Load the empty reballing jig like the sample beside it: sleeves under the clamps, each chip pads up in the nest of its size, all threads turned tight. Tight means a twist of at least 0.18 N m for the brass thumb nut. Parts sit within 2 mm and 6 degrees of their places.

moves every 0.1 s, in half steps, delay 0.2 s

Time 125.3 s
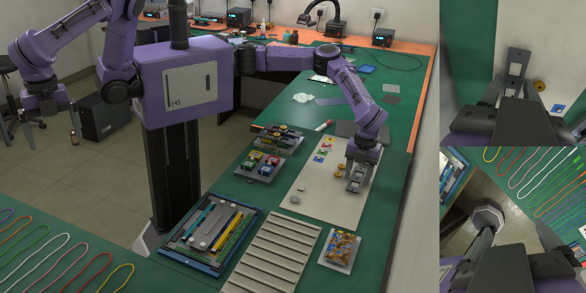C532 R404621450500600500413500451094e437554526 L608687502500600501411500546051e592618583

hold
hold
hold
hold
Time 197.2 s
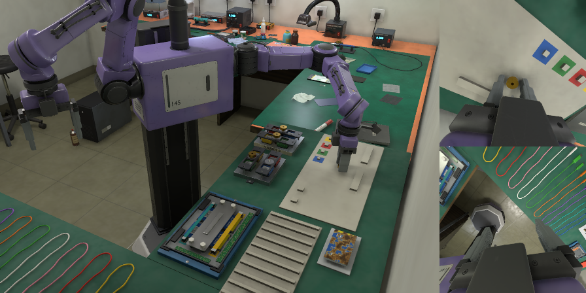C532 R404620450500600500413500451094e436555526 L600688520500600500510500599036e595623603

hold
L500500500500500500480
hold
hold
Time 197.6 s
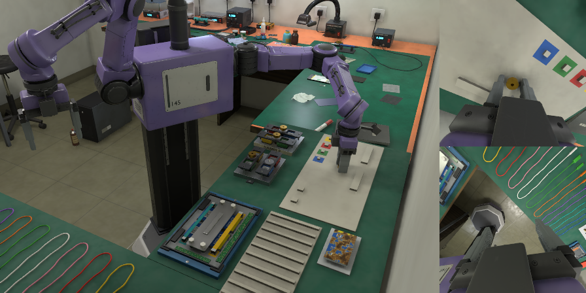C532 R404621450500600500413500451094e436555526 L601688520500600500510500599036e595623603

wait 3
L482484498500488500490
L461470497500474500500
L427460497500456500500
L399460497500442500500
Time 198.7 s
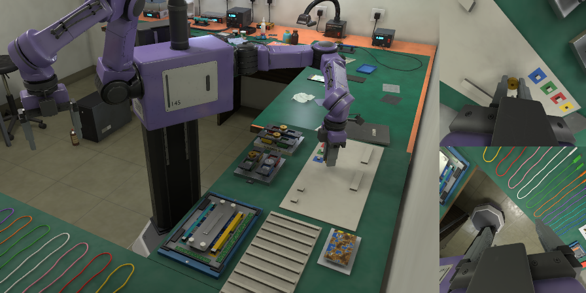C532 R404620450500600500413500451094e436555526 L587682519501600499482501598023e595620603

L366476496501426502500
L368476495501426502500
L371478496501428502500
L379482496500432500500
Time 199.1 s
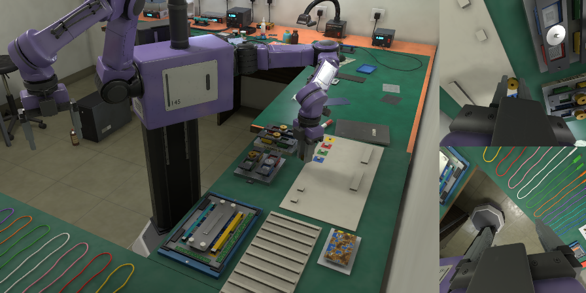C532 R404621450500600500413500451094e437554526 L566678518500600500445500583023e594617597

L399492497500442500500e487474441
L420498497500454500500
L451502499501470502500
hold
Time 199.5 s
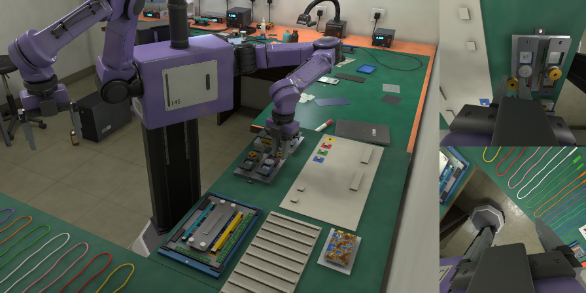C532 R404621450500600500413500451094e437554526 L546675517501600500418501557023e593611587

hold
hold
hold
L500506500
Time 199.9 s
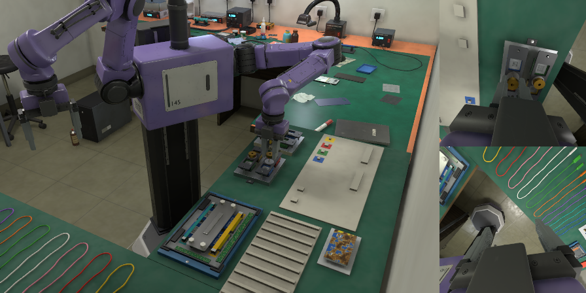C532 R404620450500600500413500451094e437554526 L540675517500600500411500546023e591610583

L498510501
L498514501
L500514500
L500514500
L500510500
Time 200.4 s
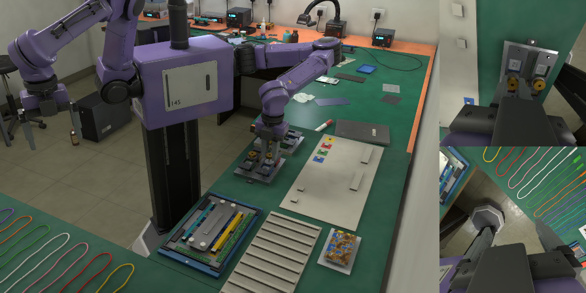C532 R404621450500600500413500451094e437554526 L540677517500600500411500546023e591610582

L500508500
hold
hold
hold
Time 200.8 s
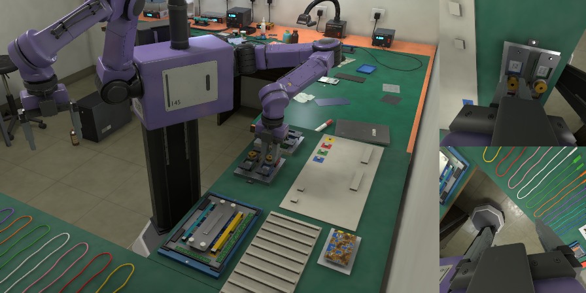C532 R404621450500600500413500451094e437554526 L540678517500600500411500546023e592611582

hold
L498502501500542500500
L498502501500586500500e502520499
L498502501500622500500
L498502501500636500500e505534502
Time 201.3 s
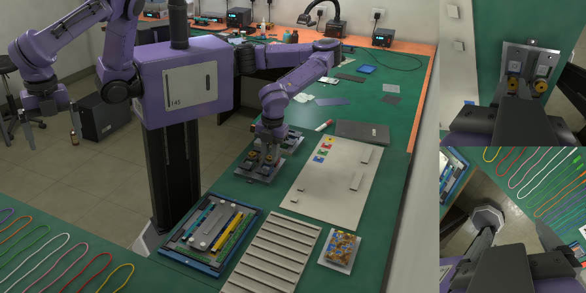C532 R404621450500600500413500451094e437554526 L540678517500600500416500554023e592611582

L498502501500640500500
L498502501500642500500
L498502501500644500500e503530501
L498502501500644500500
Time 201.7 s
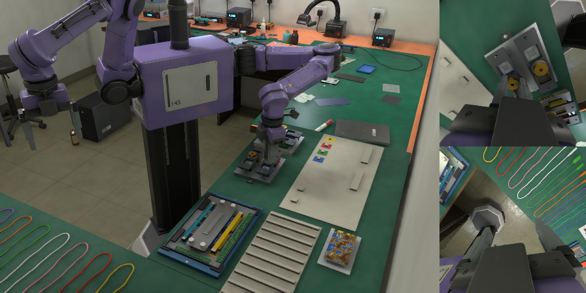C532 R404620450500600500413500451094e437554526 L540678517500600500472500596023e592615582

L498502501500644500500e503534503
L498502501500642500500
L498502501500642500500e501532504
L498502501500644500500
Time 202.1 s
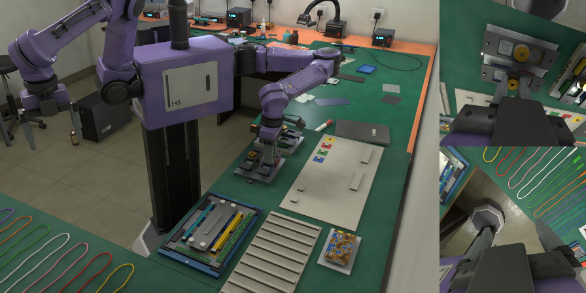C532 R404621450500600500413500451094e436555526 L540678517500600500548500588023e592620582

L498502501500644500500e501530502
L498502501500644500500
L498500501500642500500e497532499
L498500501500644500500
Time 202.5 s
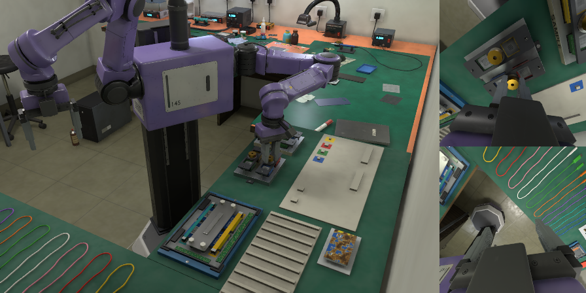C532 R404621450500600500413500451094e436555526 L540678517500600500596500529023e592624583

L498500501500644500500e498532501
L498500501500644500500
L498500501500642500500e496534500
L498500501500634500500
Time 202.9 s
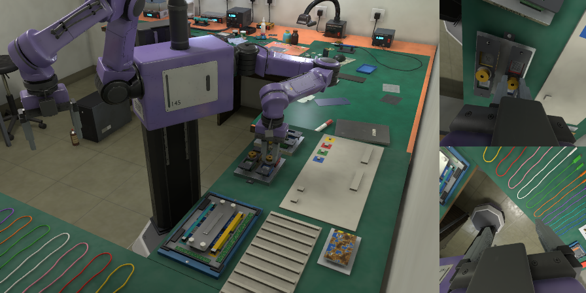C532 R404621450500600500413500451094e436555526 L540678517500600500588500453023e592629583

L498500501500598500500
L498500501500556500500
hold
hold
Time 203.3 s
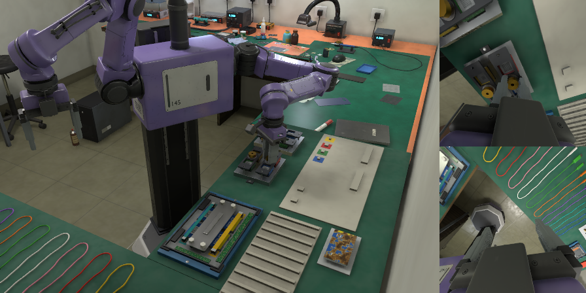C532 R404620450500600500413500451094e436554526 L540679517500600500541500409023e592633583

L498500501500502500500
hold
hold
L498500501500500500510
L498500501500500500508
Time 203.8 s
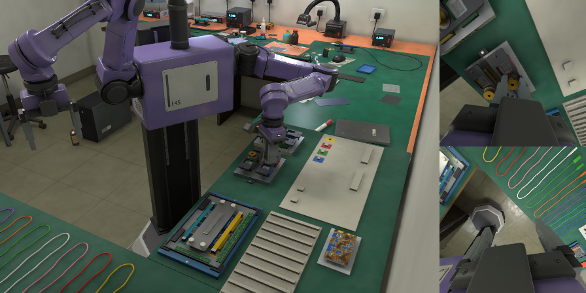C532 R404621450500600500413500451094e437554526 L540679517500600500535500406023e592634583

hold
hold
L502500499500474500500
L502500499500430500500e503488501
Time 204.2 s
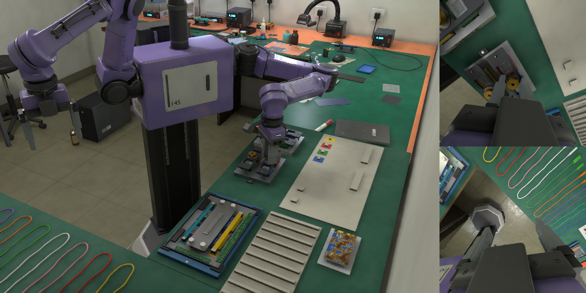C532 R403621450500600500413500451094e437554526 L540679517500600500535500406031e592634582

L500500500500388500500
L500500500500364500500e505474502
L500500500500354500500
L501500502500352500500e503474501
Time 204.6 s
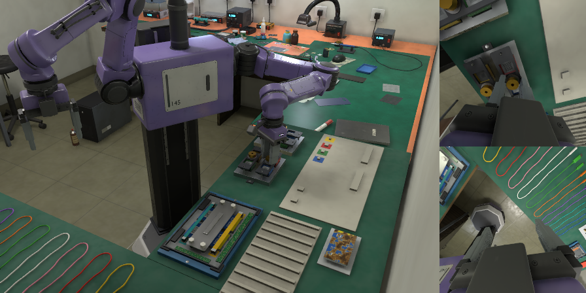C532 R404621450500600500413500451094e437555526 L540679517500600500559500420031e592632583

L500500500500350500500
L500500500500350500500
L500500500500350500500e503470501
L500498500500350500500
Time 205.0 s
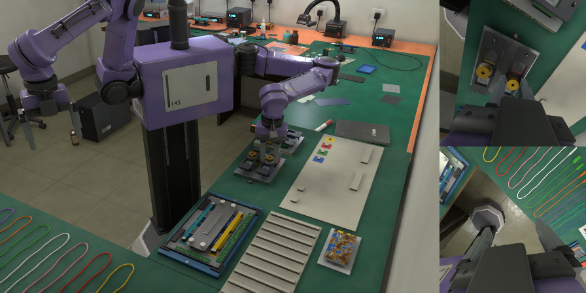C532 R404620450500600500413500451094e436555526 L540679517500600500599500487031e592627583

L500498500500350500500e499476498
L500498500500350500500
L500500500500350500500
L500500500500350500500e501474502
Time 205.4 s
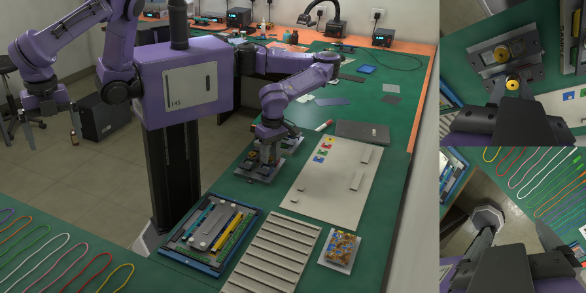C532 R404621450500600500413500451094e436555526 L540679517500600500577500564031e592622583

L500500500500350500500
L500500500500352500500
L500500500500352500500e497472499
L500500500500350500500
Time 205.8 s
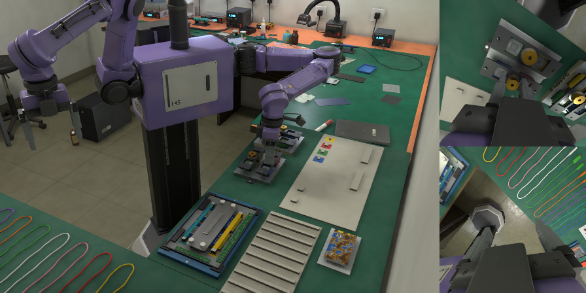C532 R404620450500600500413500451094e437554526 L540679517500600500506500600031e592618582

L498500501500350500500e498474501
L500498500500350500500
L500498500500350500500e496472500
L501500502500350500500
